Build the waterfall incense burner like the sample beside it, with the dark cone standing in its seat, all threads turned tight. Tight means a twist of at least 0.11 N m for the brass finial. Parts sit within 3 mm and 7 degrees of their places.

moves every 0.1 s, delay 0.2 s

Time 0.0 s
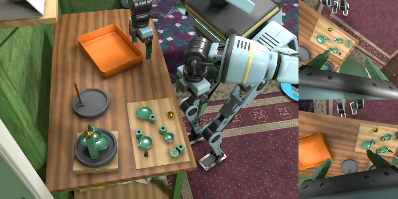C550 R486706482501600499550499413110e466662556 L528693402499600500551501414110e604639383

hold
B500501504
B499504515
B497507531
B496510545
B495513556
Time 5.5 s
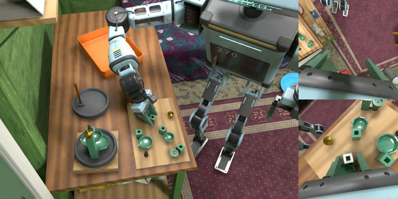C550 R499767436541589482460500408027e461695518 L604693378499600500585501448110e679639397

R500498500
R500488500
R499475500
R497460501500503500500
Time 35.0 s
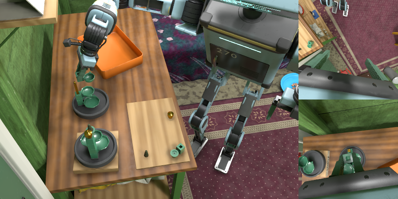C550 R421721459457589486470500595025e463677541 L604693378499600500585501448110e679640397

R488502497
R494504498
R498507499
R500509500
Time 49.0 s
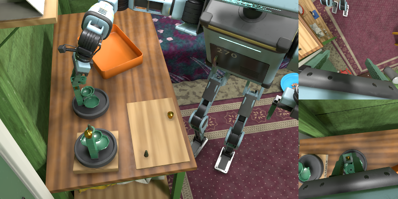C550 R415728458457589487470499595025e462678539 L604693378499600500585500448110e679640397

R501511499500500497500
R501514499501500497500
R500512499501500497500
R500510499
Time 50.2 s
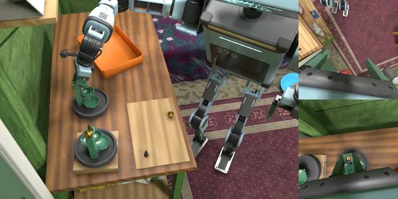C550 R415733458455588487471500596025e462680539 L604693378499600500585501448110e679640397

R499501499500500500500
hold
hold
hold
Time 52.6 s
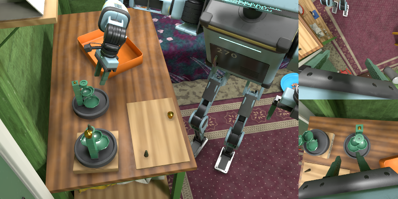C550 R452726454469592478440499580046e463678544 L604693378499600500585501448110e679640397

R558525496508468493500
R557526497509468494500
R557525498509468495500e497498474
R556525499509468496500e498495467
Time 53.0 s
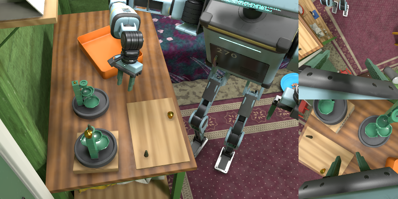C550 R478736452489597479410499544046e462679538 L604693378499600500585500448110e679640397

R555525499510468498500
R553524499510469499500
R550523500510471500500
R540518500508476500500
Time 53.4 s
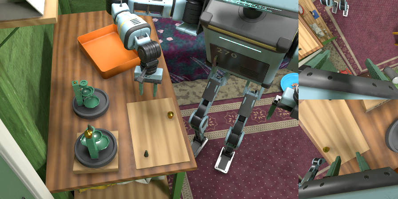C550 R499746451499599490400499503046e461678520 L604693378499600500585500448110e679640397

R527513500505483500500e506499469
R515507500502491500500
hold
hold
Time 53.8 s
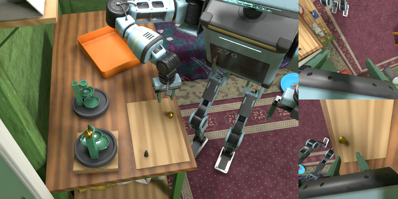C550 R515753451500600500404500471046e464678505 L604693378499600500585501448110e679640397

hold
hold
hold
hold
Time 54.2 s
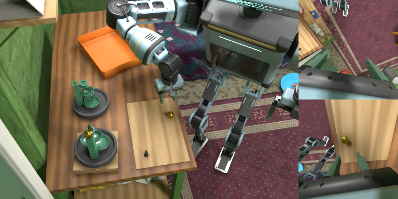C550 R515753451500600500404500470046e464678505 L604693378499600500585501448110e679640397

R504507489
R507515478
R508522476
R507525480
R504523488
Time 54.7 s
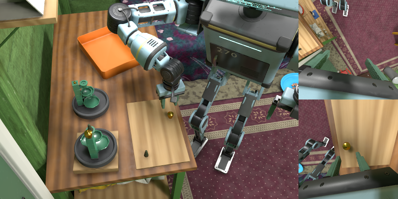C550 R518760443500600500404500470046e466681497 L604693378499600500585501448110e679640397

R502518496
R500510499
R500503500
hold
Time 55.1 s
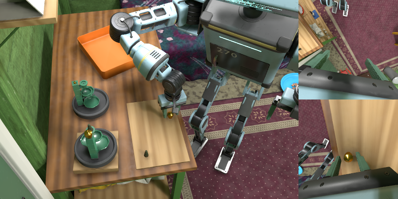C550 R519767441500600500404500471046e468685493 L604693378499600500585500448110e679640397

hold
R500500500500500500471
hold
hold
hold
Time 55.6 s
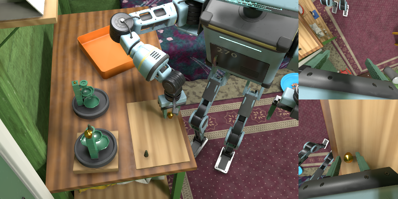C550 R519767441500600500404500471031e468686493 L604693378499600500585501448110e679640397

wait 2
R500498500
R500487500
R499472500500499500500e500482503
R493457500500497500500
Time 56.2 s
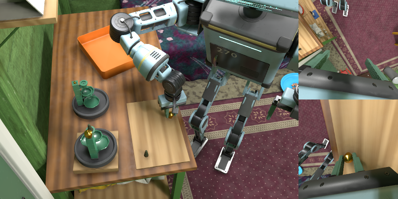C550 R519765441500600500404500471027e467684493 L604693378499600500585501448110e679640397

R484449501500493500500
R467456501500486500500
R452470502501479500500
R443478502501476500500e492495536
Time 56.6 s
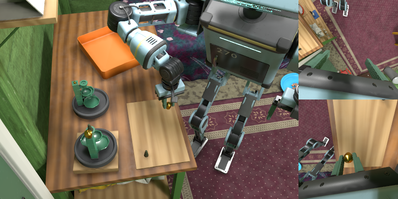C550 R508744441500600500410500456027e465675502 L604693378499600500585501448110e679640397

R441480501500475500500e494497532
R441481501500474500500e496498527
R441481501500474501500
R441481501500474501500
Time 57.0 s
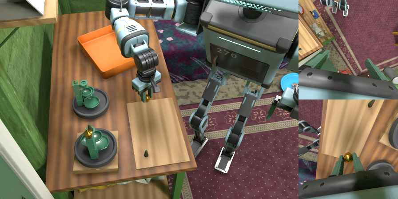C550 R482735442501600500433500426027e462674516 L604693378499600500585501448110e679640397

R441481501500473500500
R441481501500473500500
R441481501500474501500
R441483502500474501500e501496494
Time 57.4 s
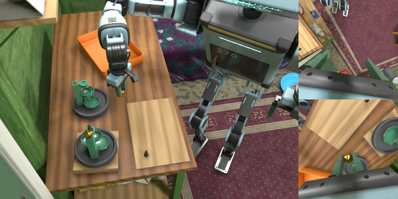C550 R460728443501600500462500407027e462674521 L604693378499600500585501448110e679640397

R441485504500475501500e502495493
R440488508499476501500e501498491
R440493512500477501500e502500489
R441497516500478501500e502501486
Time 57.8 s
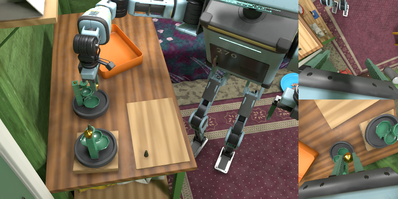C550 R430721447501600500502500400027e462673518 L604693378499600500585501448110e679640397

R447501518500481501500e502502484
R460502515500486501500
R474501509500490501500
R488501504
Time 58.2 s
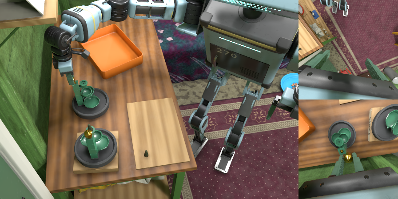C550 R412721454501600499525499403027e463674511 L604693378499600500585500448110e679640397

hold
hold
hold
hold
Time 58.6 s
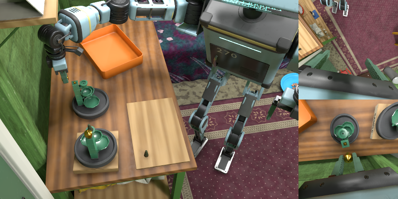C550 R409721455500600500529500404027e463674509 L604693378499600500585501448110e679640397

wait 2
R508501503
R515502507
R517501508
R515501507
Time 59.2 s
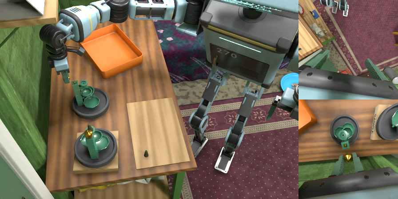C550 R413722457500600500529500404027e462674515 L604693378499600500585501448110e679640397

R509502504
R503503501
R501503500
hold
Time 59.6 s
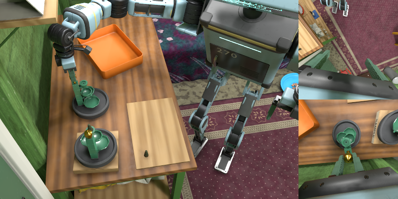C550 R416723458500600500529500404027e462675520 L604693378499600500585501448110e679640397

R500500500
hold
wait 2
R499500499
R499503499
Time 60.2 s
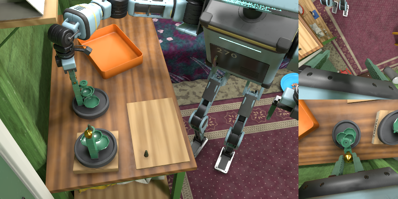C550 R416723458500600500529500404027e462675520 L604693378499600500585501448110e679640397

R500505500
R500506501
R500505500
R500506500
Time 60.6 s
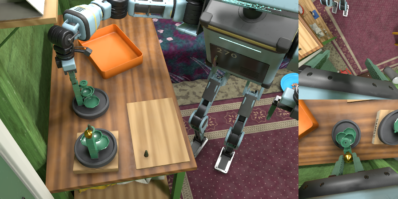C550 R416724458500600499529499404027e462675520 L604693378499600500585501448110e679640397

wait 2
R500503500
R500500500
R500498501
R500497501
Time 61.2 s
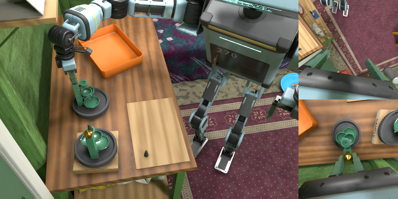C550 R416724458500600500529500404027e462676520 L604693378499600500585501448110e679640397

R500499501
R500503501
R500506500
R500505500
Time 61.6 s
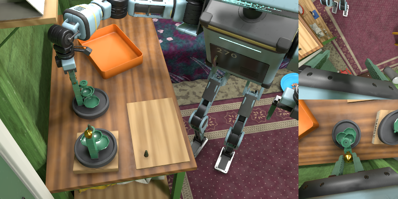C550 R416724459500600500529500404027e462676521 L604693378499600500585501448110e679640397

R500503500
R499501500
hold
hold
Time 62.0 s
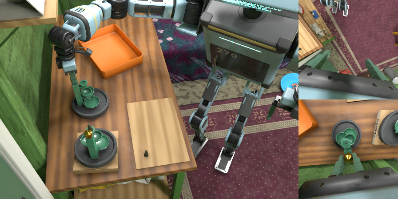C550 R416726459500600500529500404027e462676521 L604693378499600500585501448110e679640397

R499501500500509500500
R499501500500521500500
R499501500500537500500
R499501500501551500500e501498500
R499501501501557500500
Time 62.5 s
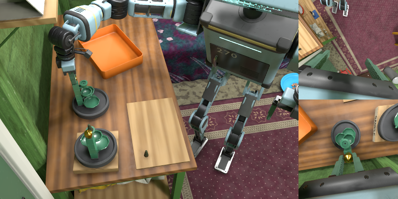C550 R416726458500600500499500400027e462676521 L604693378499600500585501448110e679640397

R499502501501558500500
R499502501501558500500
R499502501501558500500e501497500 Le500500501
R499502501501558500500
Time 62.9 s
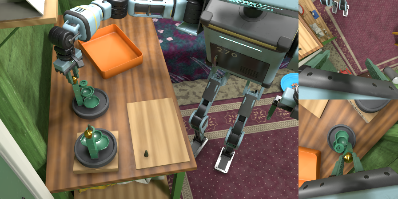C550 R416726458500600499424500435027e462676521 L604693378499600500585501448110e679640397

R499502501501558499500
R500502501501559499500
R500502501500559499500
R500502501500558499500e501497500
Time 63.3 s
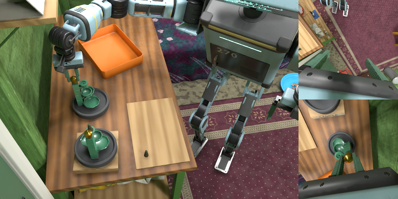C550 R416726458500600500400500505027e462675520 L604693378499600500585501448110e679640397

R500502501501558499500
R500502501501558499500
R500502501500558499500
R501502501500558500500
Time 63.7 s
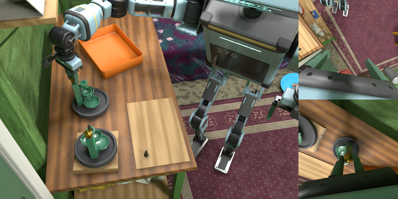C550 R416726458500600500449500586027e462674520 L604693378499600500585501448110e679640397

R501502501500558500500e500496500
R501502501500557499500
R501502501500557499500
R501502500500558499500
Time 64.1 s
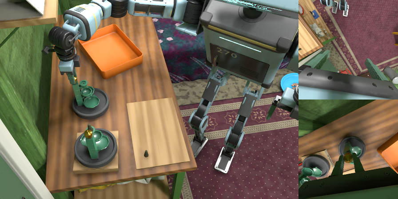C550 R416726458499600500521500598027e462673521 L604693378499600500585501448110e679640397

R501502500500558499500
R500502500500558499500
R500501500500556499500
R500501500500546499500e501497500
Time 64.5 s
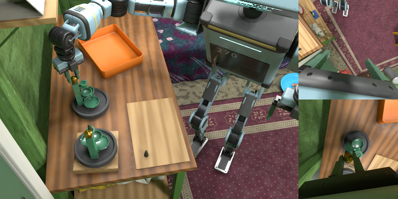C550 R416726459500600500588500547027e462673520 L604693378499600500585501448110e679640397

R500501500500533499500
R500501500500518500500
hold
hold
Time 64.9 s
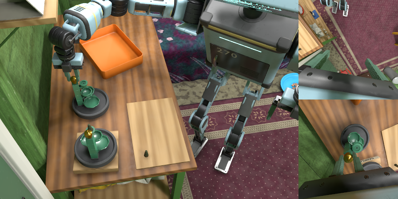C550 R416726459499600500599500487027e462672521 L604693378499600500585501448110e679640397

hold
R500502500500490499510
R500502500500479499500
R500500500500464500500
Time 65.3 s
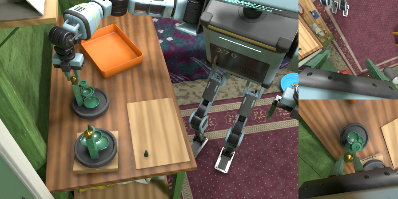C550 R416726459500600500599500488029e462673520 L604693378499600500585501448110e679640397

R500499500500451501500
R500499500500445500500
R500500500500443500500e500498498
R500500499500443500500
